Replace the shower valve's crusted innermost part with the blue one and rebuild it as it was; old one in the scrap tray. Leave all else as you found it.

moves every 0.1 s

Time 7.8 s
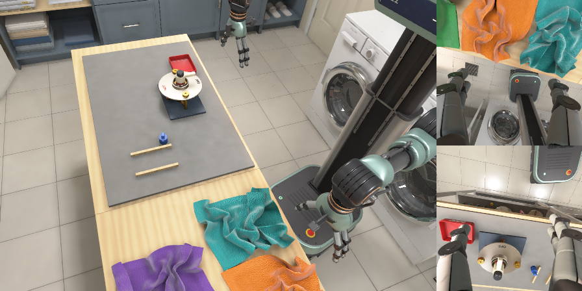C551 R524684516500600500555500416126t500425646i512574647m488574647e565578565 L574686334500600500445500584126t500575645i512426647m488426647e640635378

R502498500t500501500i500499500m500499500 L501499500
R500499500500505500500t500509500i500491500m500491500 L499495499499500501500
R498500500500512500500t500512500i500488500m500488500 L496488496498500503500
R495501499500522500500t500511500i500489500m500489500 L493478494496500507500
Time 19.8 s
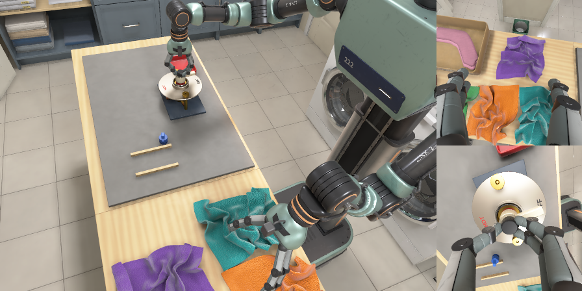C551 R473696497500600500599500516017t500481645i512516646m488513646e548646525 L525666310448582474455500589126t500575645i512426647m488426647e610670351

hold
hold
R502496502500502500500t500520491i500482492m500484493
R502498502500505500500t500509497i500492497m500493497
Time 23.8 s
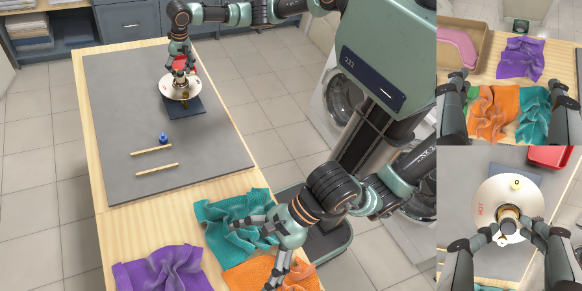C551 R473696498500600500580500560031t500475645i512524646m488524647e547646525 L526666310448581474455500589126t500575645i512426647m488426647e610670351

R501499499500499501500i500495500
Rt500505500i500495500m500495500
R501498500500498500500t500505500i500495500m500495500
R502498500500497500500t500499500i500495500m500495500
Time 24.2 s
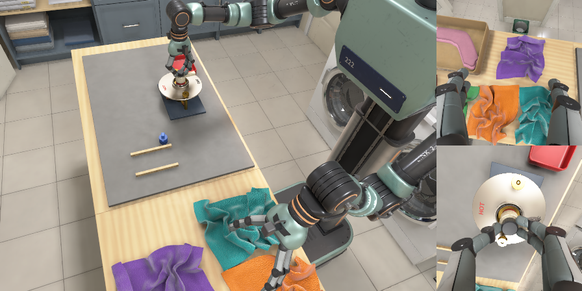C551 R473696498500600500579500561023t500479646i512519646m488519647e547646525 L526666310448582474455500589126t500575645i512426647m488426647e610670351

R502499500500495500500t500499500i500495500m500495500
R502499500500489500500t500502499i500499500m500499500
R502498500500481500500t500510497i500497499m500497499
R502498499500466500500t500517494i500494497m500493497
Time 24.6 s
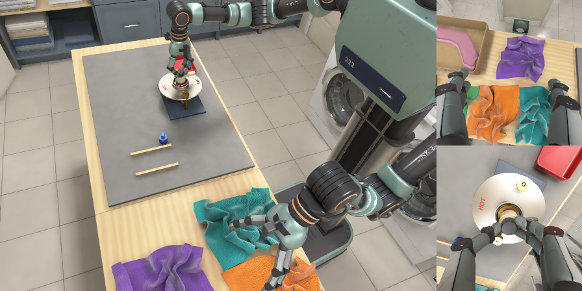C551 R473696498500600500564500577020t500480645i512517647m488516647e547646525 L526666310448581474455500589126t500575645i512426647m488426647e610670351

R501498499500453500500t500514495m500493497
R501497500500446500500i500492497m500493497
R502497500500443500500t500511496
R502497500500444501500
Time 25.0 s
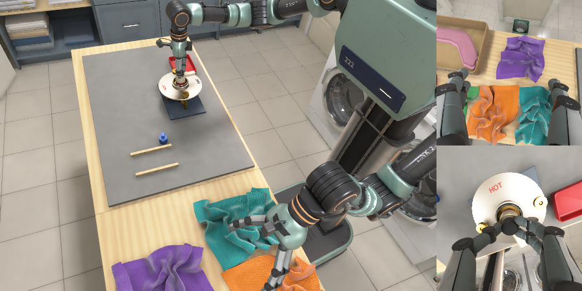C551 R473696498501600500493500600018t500481645i512517646m488516646e547646525 L526666310448582474455500589126t500575645i512426647m488426647e610670351

R502496500499444501500t500513495i500491497m500492497
R502496500500443500500t500511496i500492497m500493497
R501496500500444500500t500512496
R501496500500443500500t500514495i500490497m500492497 L502499499
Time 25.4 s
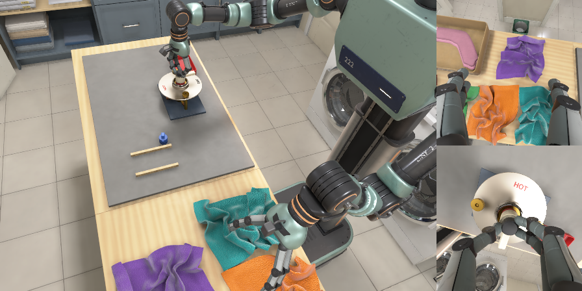C551 R473696498500600500423500563018t500481645i512516646m488516646e547646525 L526666310448582474455500589126t500575645i512426647m488426647e610670351

R502496500500444500500t500515494i500489496m500490497
R502496500500444501500t500516494
R501496500500444500500
R501495500500443500500m500489496
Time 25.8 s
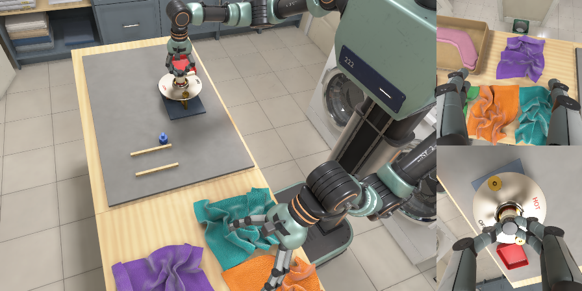C551 R473696498500600500401500488018t500481645i512516646m488516646e548646525 L526665310448582474455500589126t500575645i512426647m488426647e610670351

R502495499500444500500
R502495499500444500500
R502495499500443500500
R502495499500443500500
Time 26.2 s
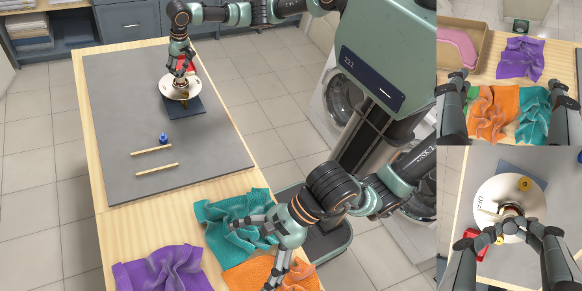C551 R473696498500600500439500421018t500481645i512517646m488516646e547646525 L525665310448582474455500589126t500575645i512426647m488426647e610670351

R502495499500443500500
R502495499500443500500
R502495499500443500500
R502495499500443500500
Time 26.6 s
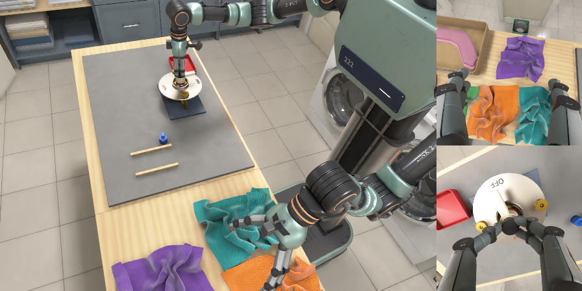C551 R473695498500600500505500400018t500481646i512517646m488516646e547646525 L525665310448582474455500589126t500575645i512426647m488426647e610670351

R502494499500443500500
R503494499500443500500
R503494499500443500500
R503494500500443501500
